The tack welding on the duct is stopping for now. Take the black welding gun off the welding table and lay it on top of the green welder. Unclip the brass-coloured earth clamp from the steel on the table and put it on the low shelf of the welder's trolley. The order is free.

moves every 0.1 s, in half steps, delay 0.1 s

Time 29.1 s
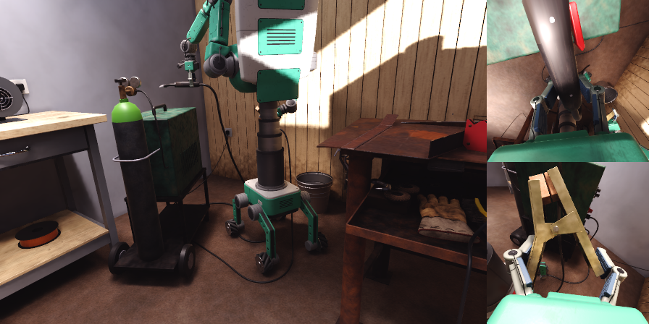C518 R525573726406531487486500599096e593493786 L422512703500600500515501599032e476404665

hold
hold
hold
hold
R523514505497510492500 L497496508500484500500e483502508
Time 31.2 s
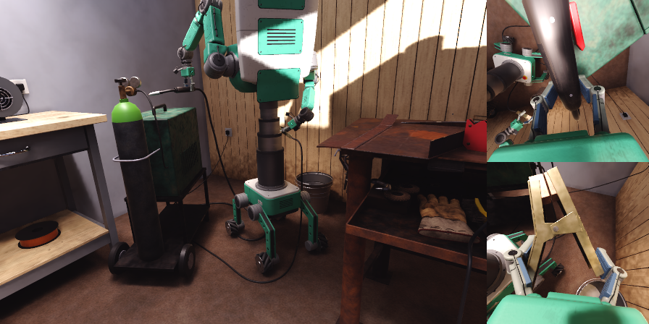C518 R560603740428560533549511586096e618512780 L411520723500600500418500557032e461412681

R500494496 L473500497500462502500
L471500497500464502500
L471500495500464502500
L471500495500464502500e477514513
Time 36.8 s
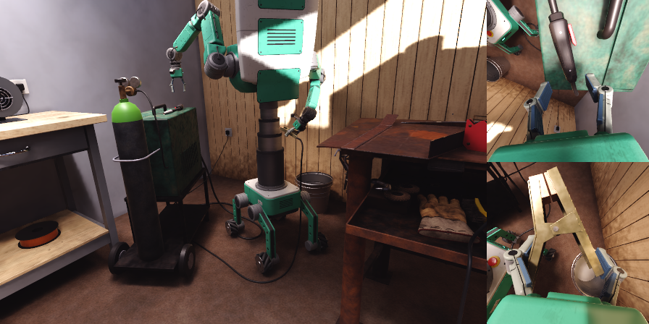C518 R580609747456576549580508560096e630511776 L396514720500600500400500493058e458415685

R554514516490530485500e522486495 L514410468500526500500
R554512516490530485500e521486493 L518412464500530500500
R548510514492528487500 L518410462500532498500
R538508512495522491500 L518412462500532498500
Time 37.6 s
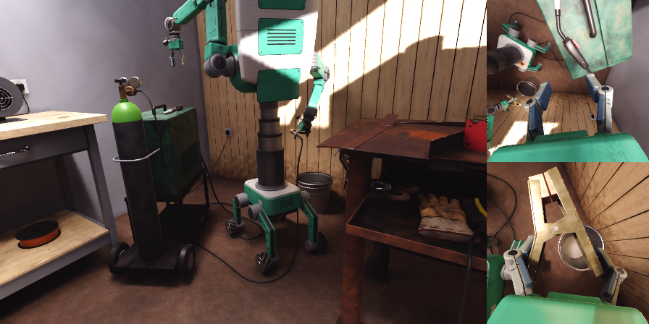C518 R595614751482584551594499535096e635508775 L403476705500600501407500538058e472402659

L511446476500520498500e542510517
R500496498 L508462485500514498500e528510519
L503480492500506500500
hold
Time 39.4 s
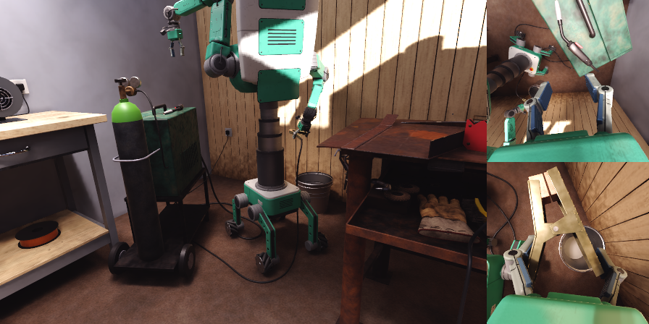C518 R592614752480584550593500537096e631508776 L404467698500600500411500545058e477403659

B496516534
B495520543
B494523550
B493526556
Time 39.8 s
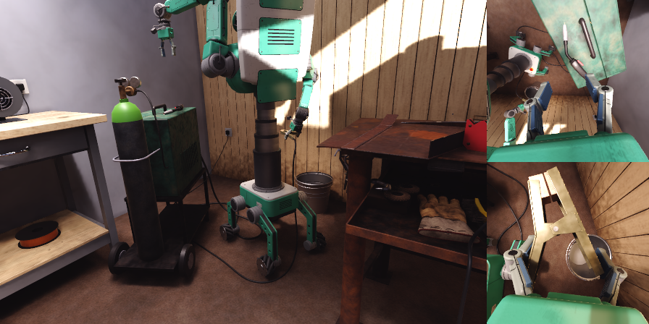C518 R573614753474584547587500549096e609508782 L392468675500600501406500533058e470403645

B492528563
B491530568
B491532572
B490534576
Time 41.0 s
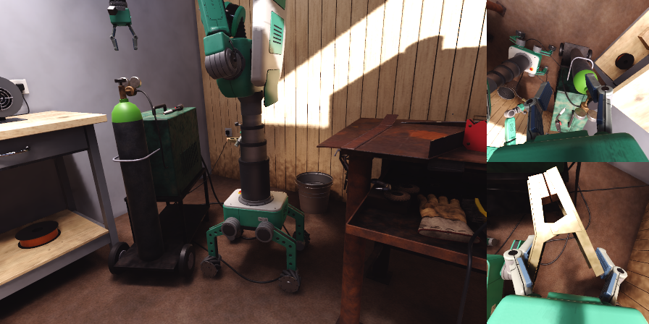C518 R480614718450584521537499593096e490508764 L390468544500600501406500466058e470403571

B492528560
B493524554
B494521547
B496518539
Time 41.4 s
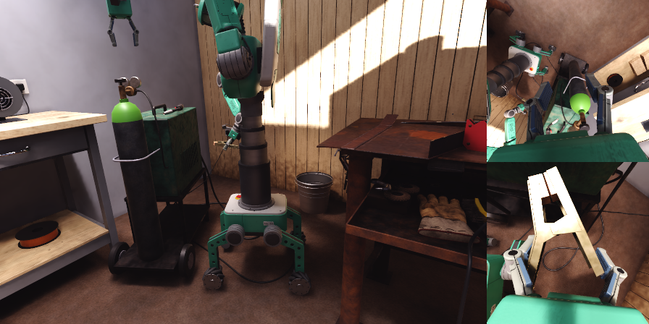C518 R463614700447584512521499598096e465508747 L403468513500600501413500451058e477403554

B497514530
B498509521
B498505513
hold
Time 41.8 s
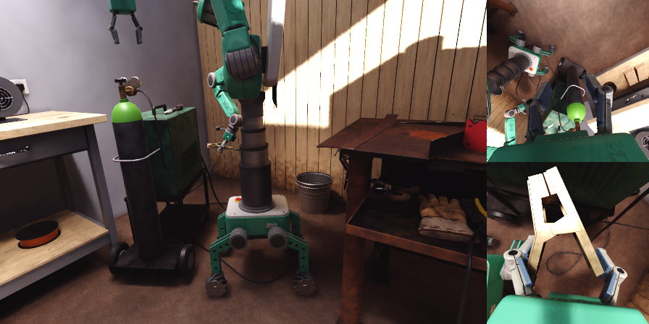C518 R456613692446584508514499599096e455508739 L410468501500600501417500445058e481403547

hold
hold
hold
hold
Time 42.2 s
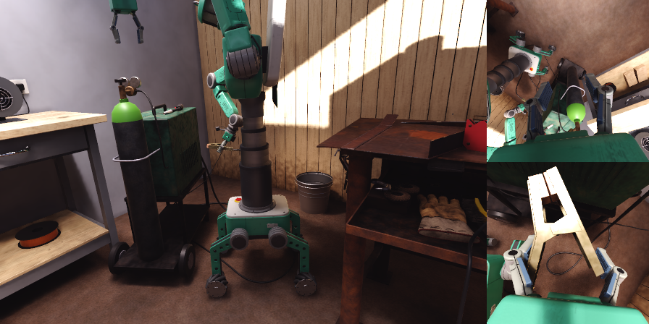C518 R457614692446584508514500599096e455508739 L410468502500600501417500445058e481403547

hold
R502496498500500500500
R502500498 L502502496
R502506498e500508500 L502510496e496512500
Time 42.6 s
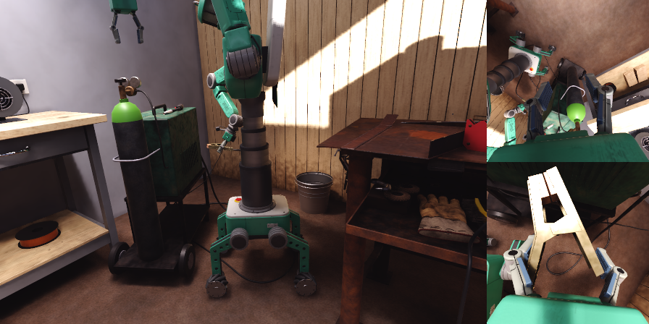C518 R457614692446584508514499599096e455509739 L410468502500600501417500445058e481403547

R502516498e500518502 L504520498e498524500
R502526498e502528504 L504528498e498534500
R502532498e502534502 L502536498e498540500
R502540498e500542500 L502544498e496544502
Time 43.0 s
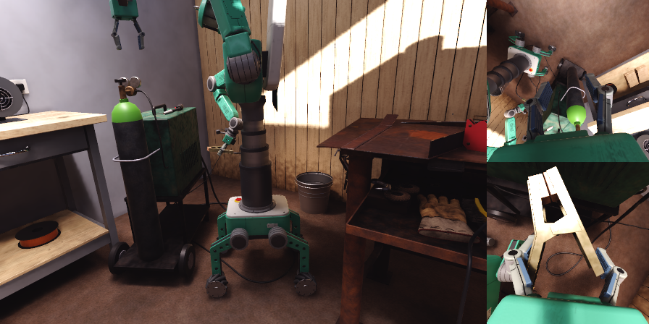C518 R457621692446584508514499599096e455515738 L410475502500600501417500445058e481410547

R500548498e500548498 L502552498e494544503
R502544500e500544500 L502546498e496542502
R504536500e502538502 L502538498e498542500
R502534498e502536504 L504536498e498542500
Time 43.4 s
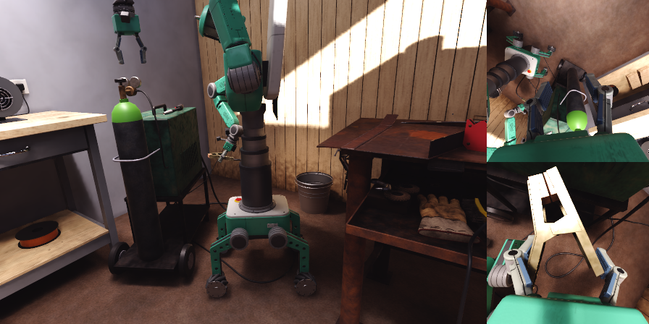C518 R457631692446584508514499599096e455526738 L410485502500600501417500445058e481419547

R502536498e502538502 L504540498e498542500
R502538498e502538502 L502540498e496542500
R502534498e502536502 L502536498e496542500
R502534498e500536502 L502538498e498542500
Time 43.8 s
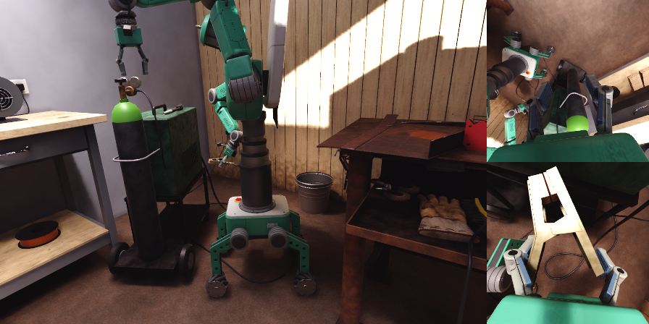C518 R457641692446584508514499599096e455535738 L410494502500600501417500445058e481428547

R502536500e500538502 L504540498e498542500
R502540500e502540502 L504542498e496542500
R502536498e502538502 L502536498e496540500
R502534498e500536502 L502536498e496540500
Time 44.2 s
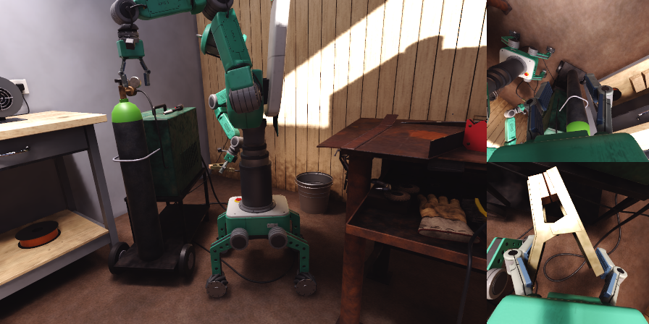C518 R457650692446584508514499599096e455544738 L410504502500600501417500445058e481437547

R502534498e500536502 L502538496e496540500
R502532500e502534502 L502536498e498540500
R500532500e502536502 L502536498e498540500
R500536498e502538502 L504538498e498542500
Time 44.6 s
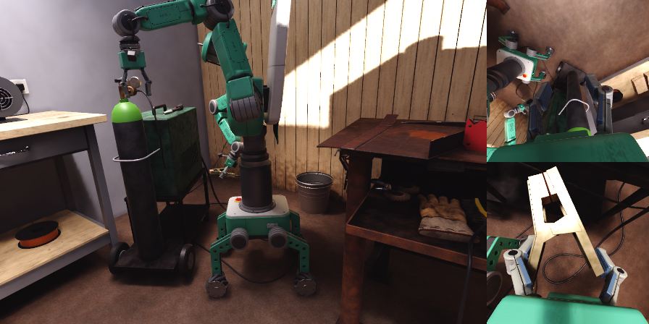C518 R457658692446584508514499599096e455553738 L410512502500600501417500445058e481446547

R502538498e502540502 L502540498e498542500
R502534498e500538502 L502538498e498542500
R502532500e500536502 L502536498e498542500
R502530500e502534504 L502532498e498542500
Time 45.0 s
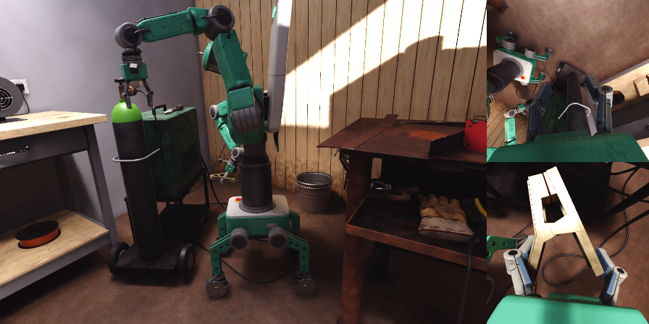C518 R457667692446584508514499599096e455561738 L410521502500600501417500445058e481455547

R502522498e505528505 L502524498e500538500
R502512498e502518504 L504514498e498524500
L504506498
L502500498
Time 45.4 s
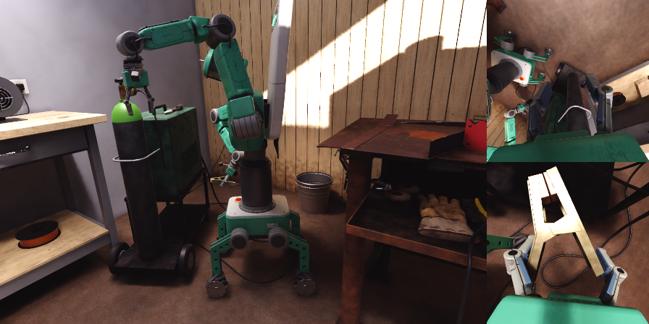C518 R457671692446584508513499599096e455566739 L410525502500600501417500445058e481460547

hold
hold
hold
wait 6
R480522498500500504500
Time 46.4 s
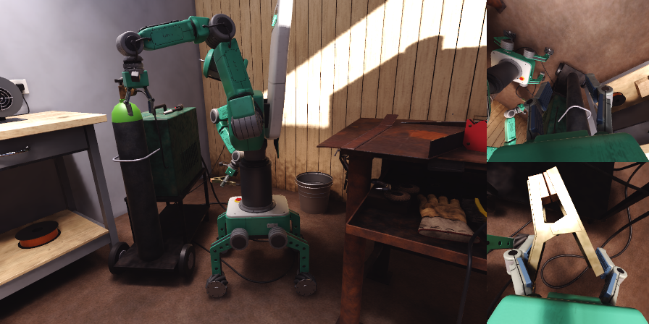C518 R457671692446584508514499599096e455566739 L410525502500600501417500445058e481460547

R457548497501500508500
R443566497499500510500
R437572498499500510500
R435570498499500510500
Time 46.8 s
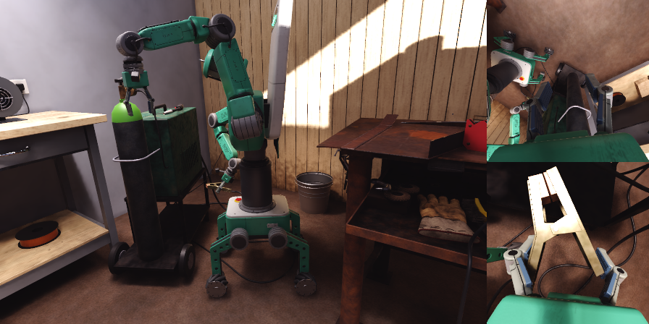C518 R445686692441580509514499599096e451575732 L410525502500600501417500445058e481460547

R434562500499502508500
R432554504499500506500e480530464
R430548506501500506500
R430546506501500508500
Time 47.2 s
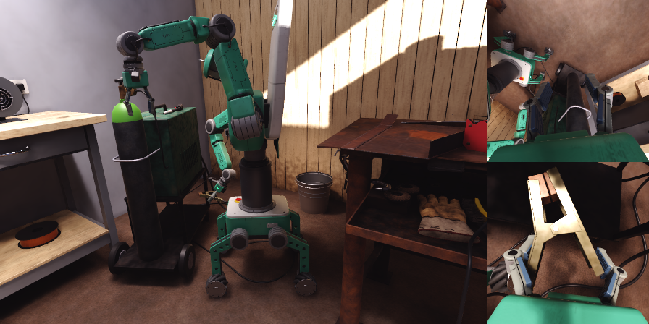C518 R429700693436577509514500599096e446583724 L410525502500600501417500445058e481461547

R430546506501500508500
R432546506501500506500
R432544506501500506500
R436540506501498506500
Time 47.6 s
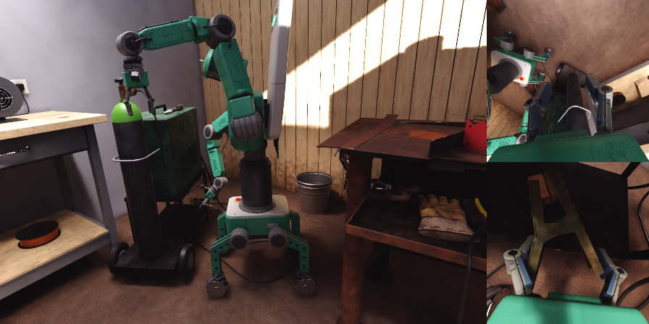C518 R413711694433573510515500599096e445591716 L410525502500600501417500445058e481460547

R442536507e511538478
R449532508500500504500e516536482
R455530508
R456528505
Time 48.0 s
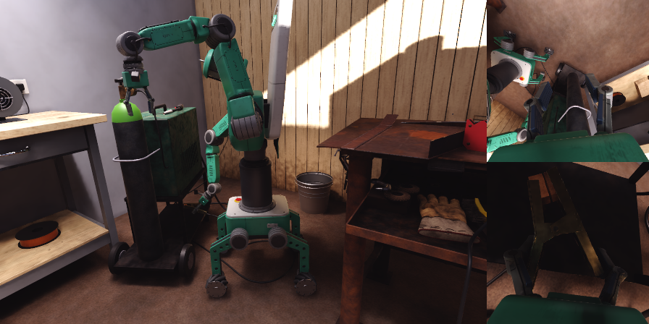C518 R401720696431572510514500599096e447599710 L410525502500600501417500445058e481460547

R456528505e517538476
R454528506500502502500e523542473
R456528505e522544465
R460524505500500502500e523544461
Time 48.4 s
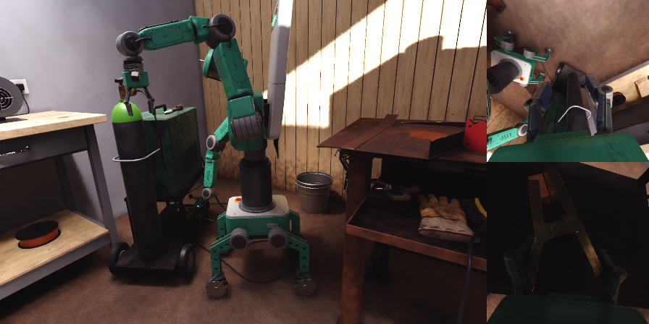C518 R391728697431571510514500599096e451608703 L410525502500600501417500445058e481460547

R470518506e520538463
R484508504
hold
hold
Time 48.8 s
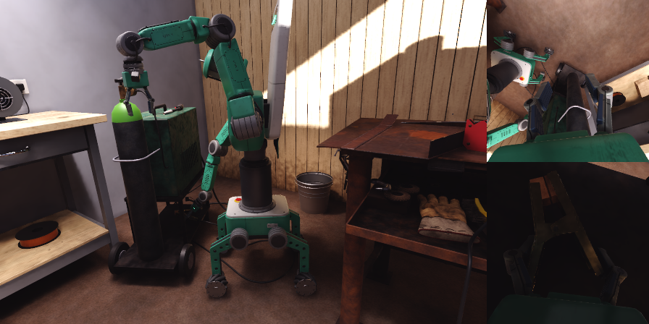C518 R387731698431571510514500599096e453613698 L410525502500600501417500445058e481460547

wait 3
R500494500
hold
hold
R500494500500500502512
hold
hold
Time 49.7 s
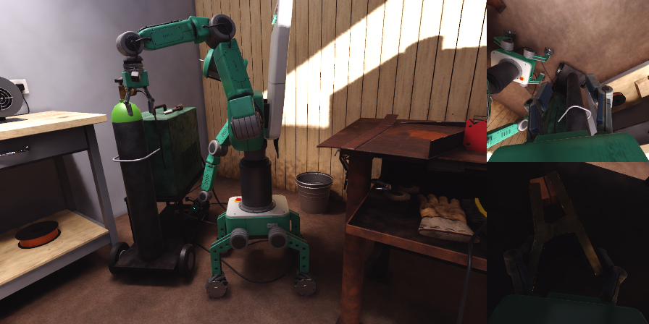C518 R387731698430571510514500599096e453613698 L410525502500600501417500445058e481460547

hold
hold
hold
hold
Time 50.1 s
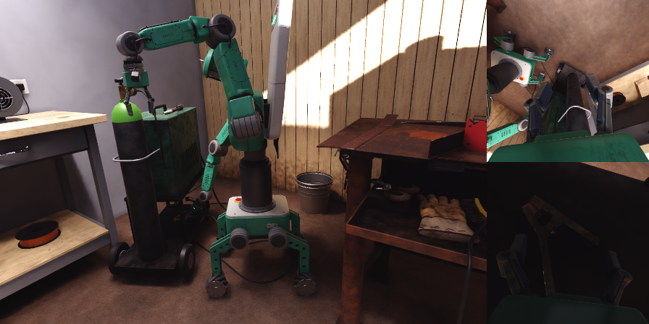C518 R387731698430571510514500599116e453613698 L410525502500600501417500445058e481460547

hold
hold
hold
R510486499
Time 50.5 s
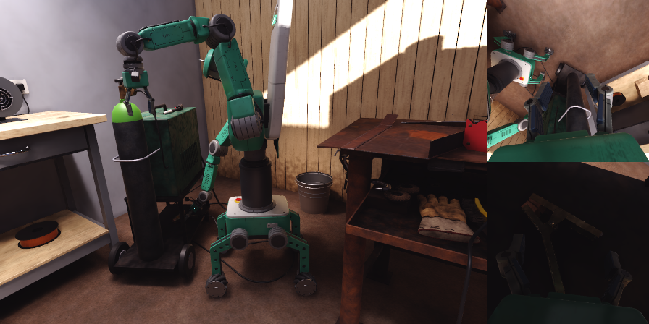C518 R387731698430571510514500599116e453613698 L410525502500600501417500445058e481460547

R528470497
R540456495
R543452493498500502500
R546454494
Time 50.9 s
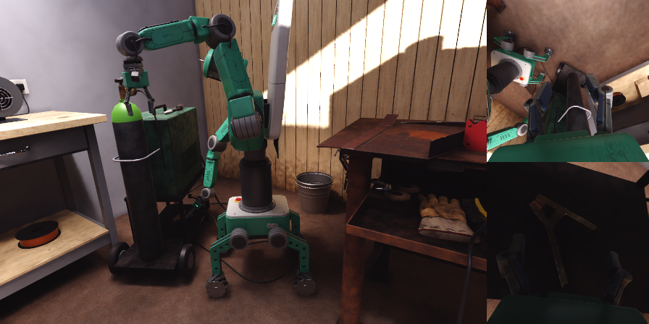C518 R394723697430570510514500599116e451604709 L410525502500600501417500445058e481460547

R548456494500500500500
R556452493500500498500
R569446492500500496500
R582442492499500494500
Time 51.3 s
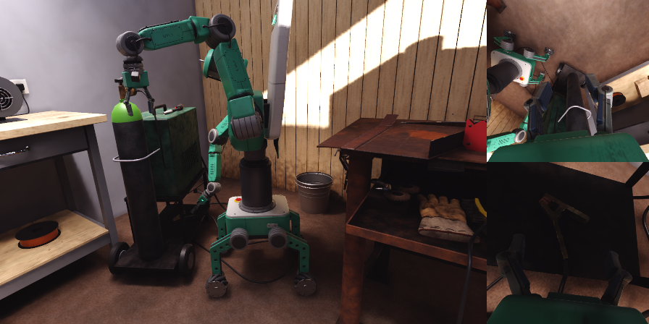C518 R407713696431571510514500599116e452595720 L410525502500600501417500445058e481460547

R585442490499500494500
R585444490499500494500
R588444491499500492500
R584446492499500492500
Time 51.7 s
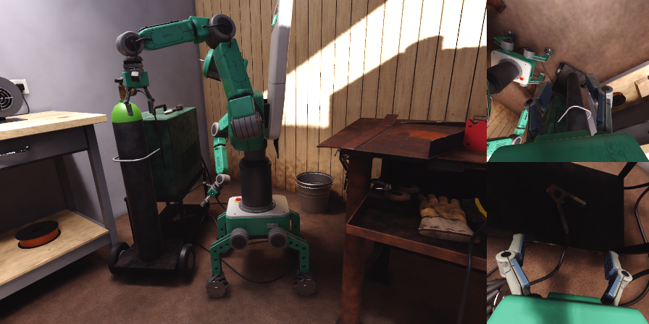C518 R426701693435575509515500599116e457587731 L410525502500600501417500445058e481460547

R576452493499500494500
R560460493500500496500e515480522
R546470494500498496500e510486515
R528482497e507492509
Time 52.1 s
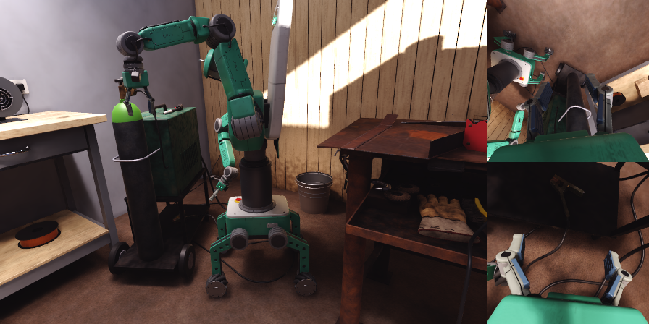C518 R439692692438578509514500599116e461582737 L410525502500600501417500445058e481461547

R512492499
hold
hold
hold
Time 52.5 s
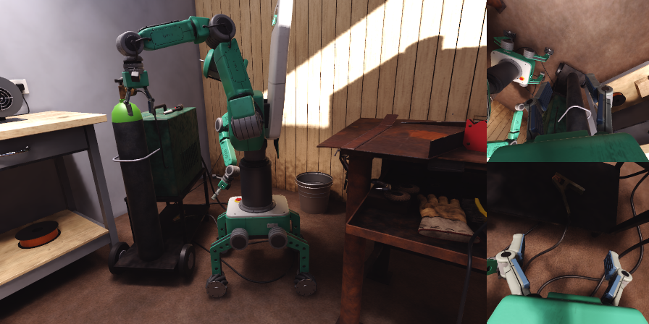C518 R441692692438578509514500599116e462582737 L410525502500600501417500445058e481461547

hold
hold
hold
R500498500
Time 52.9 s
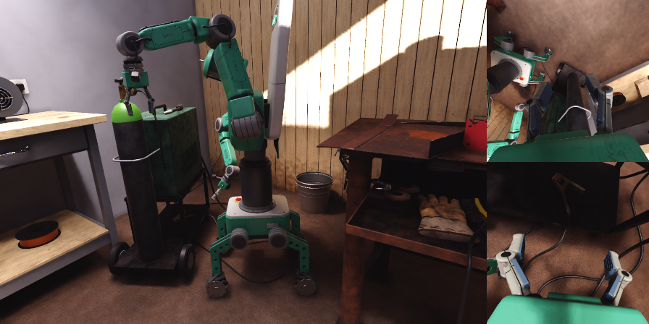C518 R441692692438578508514500599116e462582737 L410525502500600501417500445058e481461547

hold
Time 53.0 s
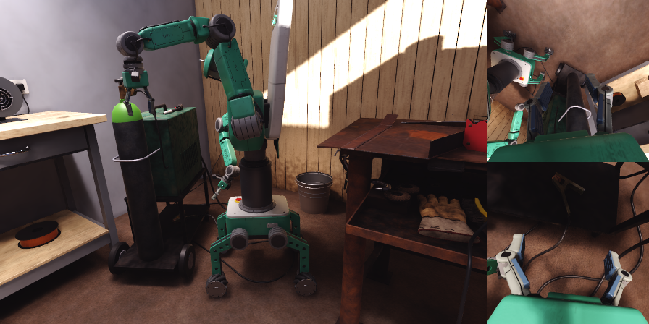C518 R441692692438578509514500599116e462582737 L410525502500600501417500445058e481461547

hold
hold
hold
hold
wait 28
done
